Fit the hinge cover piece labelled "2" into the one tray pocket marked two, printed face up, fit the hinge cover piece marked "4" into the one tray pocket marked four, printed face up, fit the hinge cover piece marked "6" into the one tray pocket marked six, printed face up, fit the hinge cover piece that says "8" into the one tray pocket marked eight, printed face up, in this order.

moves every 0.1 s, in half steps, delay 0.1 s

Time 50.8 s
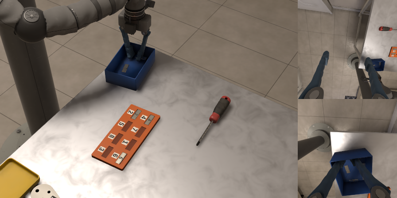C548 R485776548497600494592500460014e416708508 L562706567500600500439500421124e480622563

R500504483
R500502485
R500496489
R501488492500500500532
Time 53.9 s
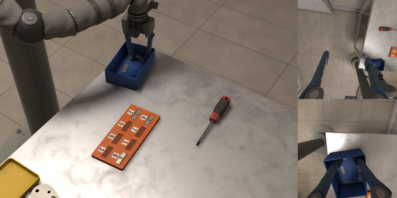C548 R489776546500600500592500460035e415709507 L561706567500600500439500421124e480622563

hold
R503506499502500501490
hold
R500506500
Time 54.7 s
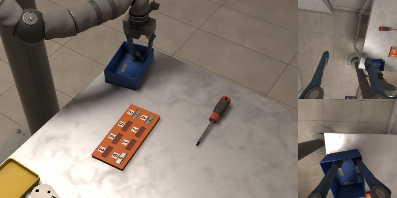C548 R490776546500600500592500460026e415709507 L562706567500600500439500421124e480622563

hold
hold
R503496499499500497497
R508488497498500495490
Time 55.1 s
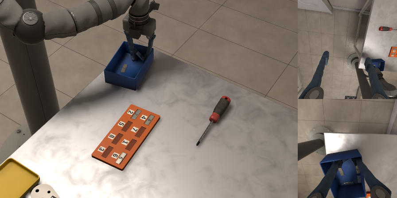C548 R490776546500600500592500460026e415709507 L562706567500600500439500421124e480622563

R513482494496500488500e494502489
R516480493492500482487
R516484493493500480500
R513490494492500482500
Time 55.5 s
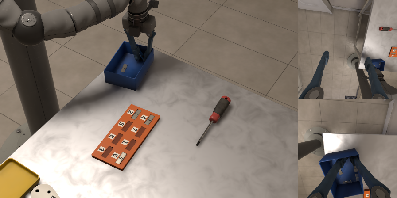C548 R492774545508600497591492460013e414709505 L562706567500600500439500421124e480622563

R510494497
R505498498498500495487
R503500499499500497500
R501502498
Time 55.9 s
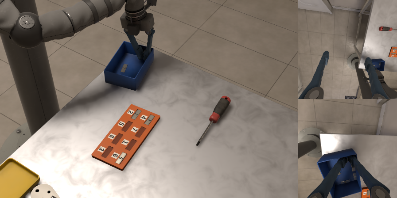C548 R493773545513599495591486460002e414710504 L562706567500600500439500421124e480622563

hold
R500502500
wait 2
R497464497
R495428491500498500500
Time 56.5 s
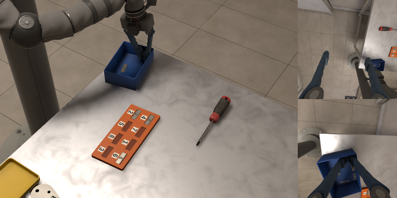C548 R493773544513599495591486460001e413710504 L562706567500600500439500421124e480622563

R491404475500486500500
R486408455500472500500
R483432431500460500500
R481456413500452500500
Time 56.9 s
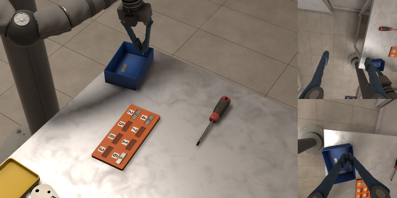C548 R491760541514599496594485468001e413704499 L562706567500600500439500421124e480622563

R480478399501448498500
R480492395499448497500
R478500392500448496500
R479502390500448496500e439528448
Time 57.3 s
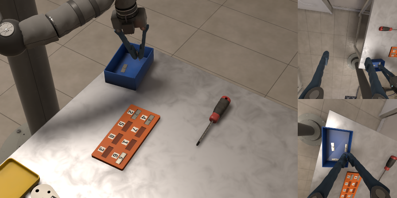C548 R488756526516599500599484494001e406704489 L562706567500600500439500421124e480622563

R479502390498448495500
R480504389498448495500
R479504390496448494500
R479504390497448492500
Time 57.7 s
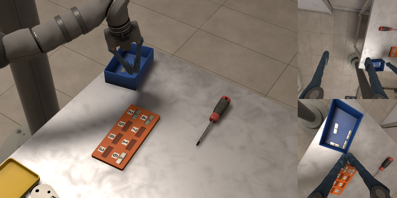C548 R485757509518598504596482521001e396708481 L562706567500600500439500421124e480622563

R479504390497448492500
R479504390497448492500
R480506389497448492500
R479506390496448490500
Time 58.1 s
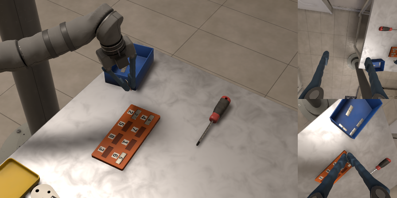C548 R481757492520598508586479547001e388710476 L562706567500600500439500421124e480622563

R481510391496448490500
R480512393496448488500
R480522395496448490500
R480534399494450489500
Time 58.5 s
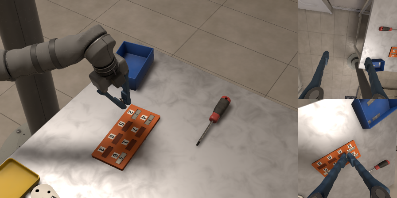C548 R478759474522597513566476571001e381711472 L562706567500600500439500421124e480622563

R484550416494454489500
R487558435496460490500
R492548460
R496530479498486495500
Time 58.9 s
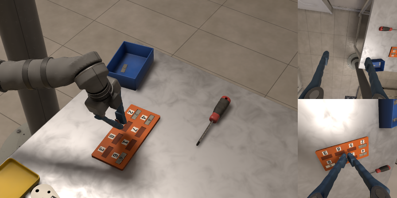C548 R475766463524596516549474583001e380713472 L562706567500600500439500421124e480622563

hold
R500504496498498499500
hold
hold
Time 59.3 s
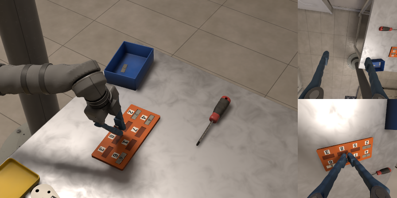C548 R475768461524596516545474586001e379715472 L562706567500600500439500421124e480622563

R499510502
R499518502
R501522503
R501518503
R500510504
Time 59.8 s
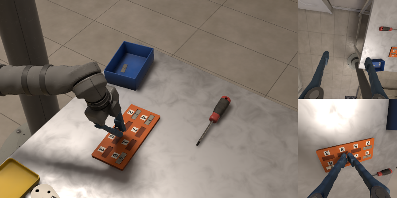C548 R475770461524596516545475586001e379716473 L562706567500600500439500421124e480622563

R498506506501500503500
R500504504507500514500
R503504503514500525500
R506502502514500525500
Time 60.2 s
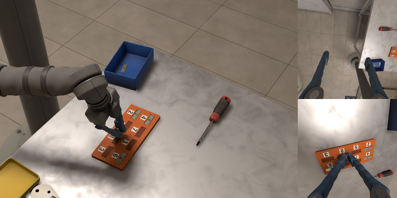C548 R475772462523596517545474585001e380716473 L561706567500600500439500421124e480622563

R504502501509500516510
R500500500503500508507
hold
hold
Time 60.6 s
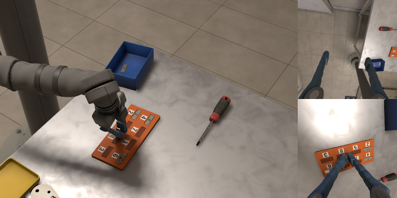C548 R475772462513596523548474584001e389711476 L562706567500600500439500421124e480622563

hold
hold
R501500498498500499505
R497502492
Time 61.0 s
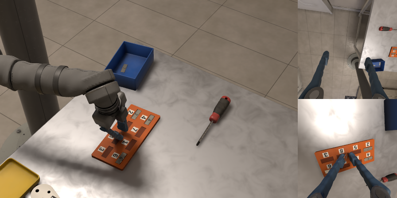C548 R475772462512597523548474584013e389710476 L562706567500600500439500421124e480622563

R493506486500500500512
R490506481
R489504478
R487502478
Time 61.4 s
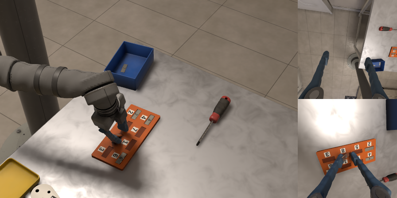C548 R474773460512597523548474584025e389710476 L562706567500600500439500421124e480622563

R487500478
R488492480
R493482486500500500540
R498460495500500500540
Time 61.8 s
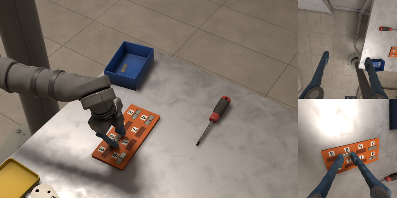C548 R473773458512597523548474584025e388710475 L562706567500600500439500421124e480622563

R503440503500500500540
R510422508500500500540
R509414510500500500540
R511416511500498500540
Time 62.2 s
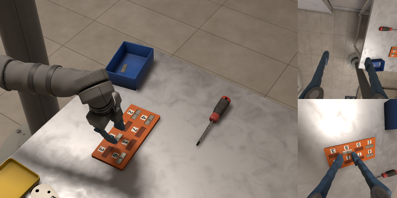C548 R473765457513597523548474584038e387707474 L562706567500600500439500421124e480622563

R509424510500498500517
R506448507
hold
R501488503
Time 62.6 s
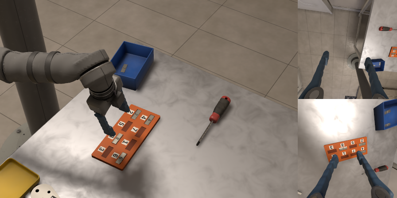C548 R474753459513597522547474584068e388702472 L562706567500600500439500421124e480622563

hold
hold
hold
hold
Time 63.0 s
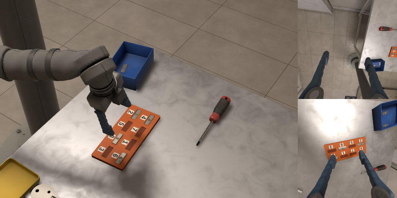C548 R474752459513597523547474584080e388701472 L562706567500600500439500421124e480623563

hold
hold
hold
hold
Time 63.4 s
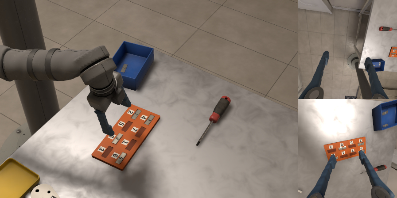C548 R474752459513597523547474584080e388701472 L562706567500600500439500421124e480622563

hold
hold
hold
hold
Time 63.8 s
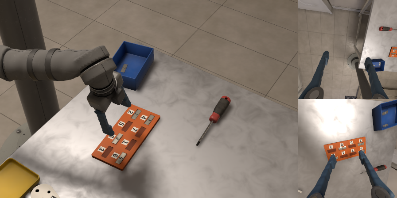C548 R474752459513597523547474584080e388701472 L562706567500600500439500421124e480622563

done
